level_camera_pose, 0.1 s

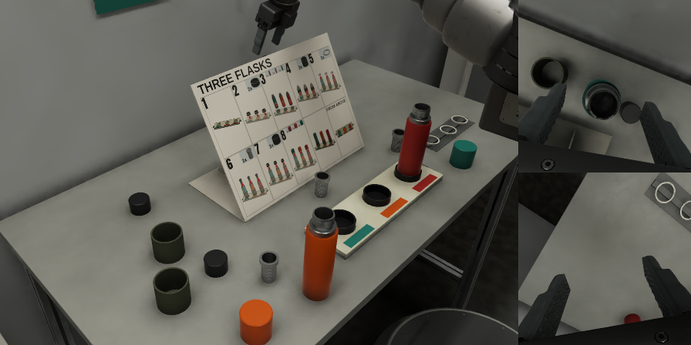R 514 415 1338, 0 100 0, 5 0 -100, 73. L 21 469 1222, -27 94 21, 60 0 80, 74. Base. Camera 687, 0 58 81, 100 0 0
R628604584500600500505500400073 L505617555473594521560500580074 B500500500

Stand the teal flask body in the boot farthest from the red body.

L506625556472594520560500580074
